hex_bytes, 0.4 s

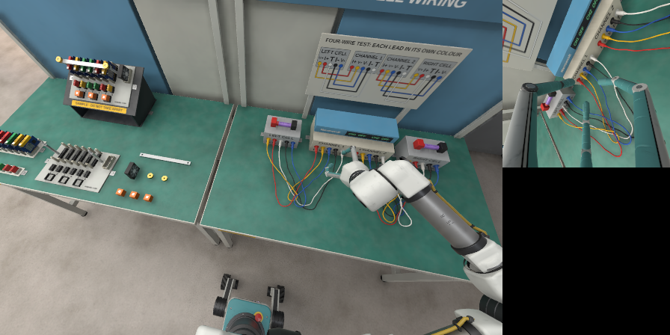R 334 689 399, 14 71 69, -14 71 -69, 55, tips 0 -33 200, 29 17 199, -30 17 199. Base. Camera 889, 0 88 48, 100 1 0

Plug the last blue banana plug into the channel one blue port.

done
